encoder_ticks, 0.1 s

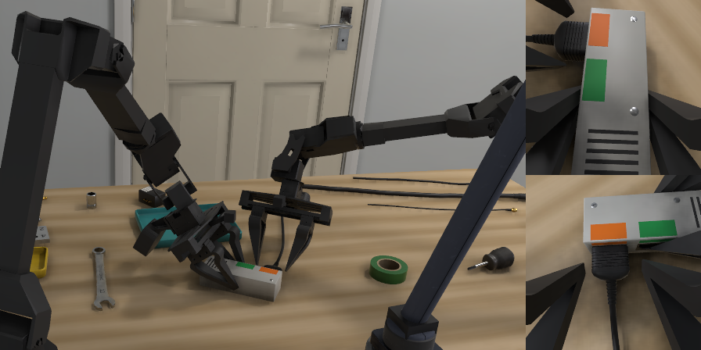R joints 55 50 57 40 75 82, 277 62 29, -49 38 -79, 61 79 0, 46. L joints 40 21 114 50 56 58, 268 129 16, -40 -50 -77, -78 62 1, 41. Camera -527 455 535, 85 -38 -37, -38 -92 8
2676,2612,2702,2499,2899,2977,46,2498,2291,3344,2615,2691,2711,41

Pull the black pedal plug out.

2680,2620,2705,2502,2891,2973,46,2498,2291,3343,2615,2691,2711,31
